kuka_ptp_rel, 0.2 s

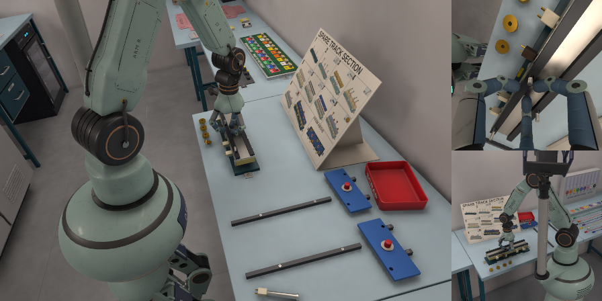R joints -36 25 125 1 30 34, 285 234 57, -11 0 -99, 99 1 -11, 24, tips 0 -21 133, 17 10 133, -17 10 132. Torso joints 308. Base. Camera 179 -620 677, 7 77 -63, 97 -20 -13

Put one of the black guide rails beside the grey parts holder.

GRIP(20.5)
SET_thumb({thumb_x 0.0, thumb_y -2.3, thumb_z 0.1})
SET_index({index_x -2.3, index_y -1.7, index_z 0.1})
SET_middle({middle_x 2.3, middle_y -1.2, middle_z 0.0})
